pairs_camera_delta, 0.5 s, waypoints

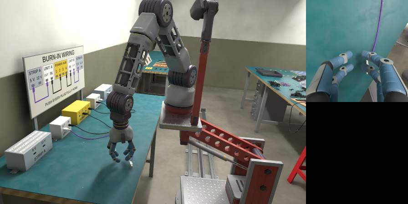R -130 224 931, -4 89 46, 95 -11 28, 19, tips 19 -18 147, 18 18 147, -18 17 147, -18 -17 147. Base. Camera 570, 6 -94 -34

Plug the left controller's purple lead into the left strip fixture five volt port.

position x=+5 y=+11 z=-5 rotation rx=+0.5 ry=+0.7 rz=-1.4 grip=+1 thumb thumb_x=+0 thumb_y=+0 thumb_z=+0 index index_x=+0 index_y=+1 index_z=+0 middle middle_x=+0 middle_y=+0 middle_z=+0 ring ring_x=+0 ring_y=+0 ring_z=+0 | base forward=+0 left=+0 turn_left=+0.0
